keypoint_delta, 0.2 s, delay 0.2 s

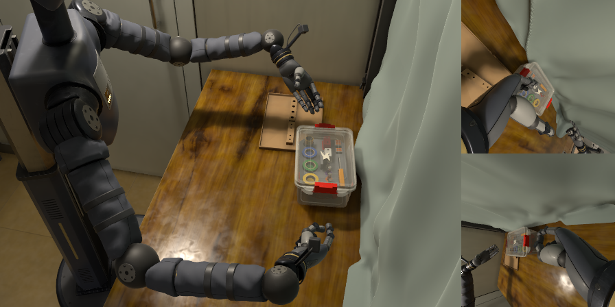R 140 902 645, -12 15 98, 85 53 2, 0, tips 33 78 94, 29 109 121, 5 40 64, -10 38 58, -22 37 55. L 200 886 1093, 11 3 -99, -64 -77 -10, 96, tips 15 13 123, 21 -105 124, 4 -106 125, -13 -107 121, -28 -105 102. Base. Camera 1123, -3 72 70, 100 4 0

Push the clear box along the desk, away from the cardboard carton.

R500500500461476499539524501t489434533i493497503m499533555r498519550l501504533 L500500500503503501497497500t500500500i500500500m500500500r500500500l500500500
